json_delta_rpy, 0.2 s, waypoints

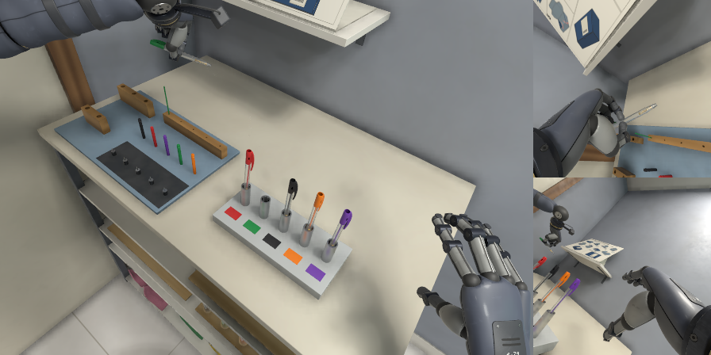R 542 -253 180, 68 60 -42, 31 29 91, 96, tips 15 -12 123, 21 106 124, 4 106 125, -13 107 122, -28 104 102. L 640 360 219, 3 27 -96, -84 -51 -17, 0, tips 18 -36 106, 19 -54 108, 7 -44 64, -10 -42 58, -21 -41 52. Base. Camera 214 -182 553, 58 38 -72, 61 -79 8

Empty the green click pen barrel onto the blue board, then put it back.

{"right": {"position": {"x": 0.0, "y": -0.2, "z": 0.1}, "thumb": {"thumb_x": -0.1, "thumb_y": 0.1, "thumb_z": 0.0}, "index": {"index_x": 0.0, "index_y": -0.1, "index_z": 0.0}, "middle": {"middle_x": 0.0, "middle_y": -0.1, "middle_z": 0.0}, "ring": {"ring_x": 0.0, "ring_y": -0.1, "ring_z": 0.0}, "little": {"little_x": 0.0, "little_y": -0.1, "little_z": 0.0}}, "left": {"position": {"x": 7.3, "y": 25.6, "z": -8.4}, "rotation": {"roll": -4.3, "pitch": -2.6, "yaw": 7.1}, "grip": 0.01, "thumb": {"thumb_x": 0.3, "thumb_y": -3.2, "thumb_z": -1.3}, "index": {"index_x": 0.1, "index_y": 3.2, "index_z": -1.8}, "middle": {"middle_x": 0.0, "middle_y": -0.1, "middle_z": 0.0}, "ring": {"ring_x": -0.3, "ring_y": -0.3, "ring_z": -0.3}, "little": {"little_x": 0.6, "little_y": 0.1, "little_z": 0.0}}, "base": {"forward": 0.1, "left": 0.0, "turn_left": 0.0}}
